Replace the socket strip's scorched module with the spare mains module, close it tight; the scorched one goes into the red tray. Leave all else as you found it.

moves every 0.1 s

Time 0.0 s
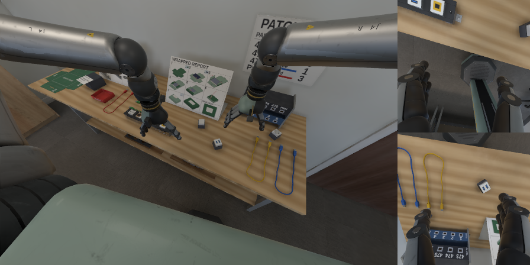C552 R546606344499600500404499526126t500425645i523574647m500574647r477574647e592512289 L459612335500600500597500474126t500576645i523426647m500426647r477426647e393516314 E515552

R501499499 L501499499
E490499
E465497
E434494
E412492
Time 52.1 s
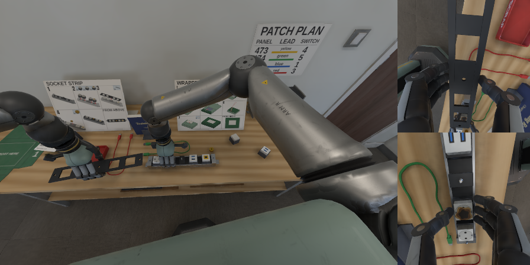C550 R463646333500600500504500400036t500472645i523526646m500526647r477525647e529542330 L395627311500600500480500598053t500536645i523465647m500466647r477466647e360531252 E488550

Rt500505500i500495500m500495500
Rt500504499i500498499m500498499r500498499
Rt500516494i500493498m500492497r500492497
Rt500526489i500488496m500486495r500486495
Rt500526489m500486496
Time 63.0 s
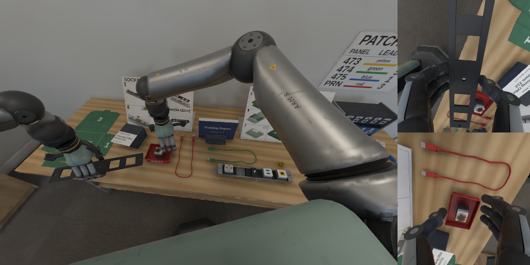C550 R462631347501600500523500403065t500458645i523541646m500540647r477540647e528530327 L396627311500600500480500598053t500536645i523465647m500466647r477466647e360531253 E488550

B486448489
B485443488
B484439488
B483434487
B483433487
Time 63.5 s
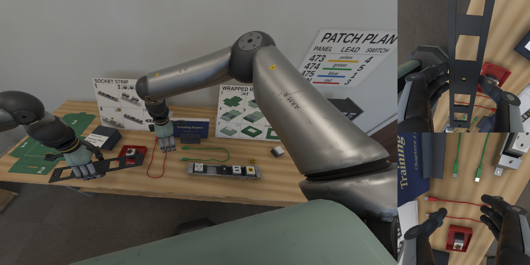C550 R462631347501600500523500403065t500458645i523541646m500540647r477540647e532530327 L396627311500600500480500598053t500536645i523465647m500466647r477466647e364531253 E488550

B482432486
B482431486
B482432486
B482432486
B483434487
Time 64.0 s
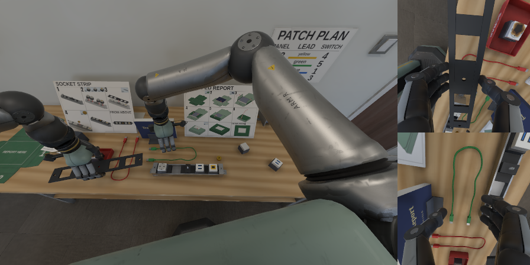C550 R461631347501600500523500403065t500458645i523541646m500540647r477540647e531530327 L395627311500600500480500598053t500536645i523465647m500466647r477466647e364531253 E488550

B484438488
B485441488
B486447489
B487452490
B489458492
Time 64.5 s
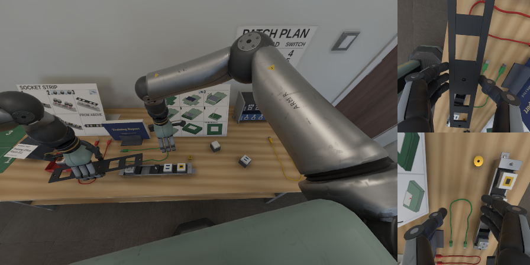C550 R461631347500600500523500403065t500458645i523541646m500540647r477540647e526530327 L395627311500600500480500598053t500536645i523465647m500466647r477466647e359531252 E488550

B491465493
B493472494
B495479496
B497487498
hold
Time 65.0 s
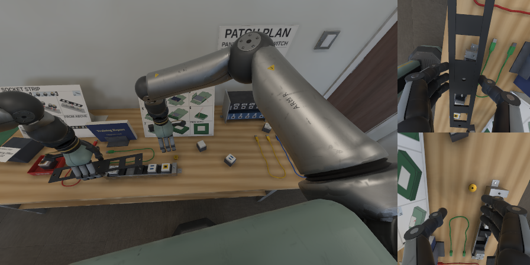C550 R461631347500600500523500403065t500458645i523541646m500540647r477540647e526530327 L395627311500600500480500598053t500536645i523465647m500466647r477466647e359531252 E488550

hold
hold
R509499501500501500500t500501500m500499500r500499500 B500500500
R521499503500503500500t500505500i500497501m500497500r500497500
R538498506500505501500t500501500i500498500m500499500r500499500
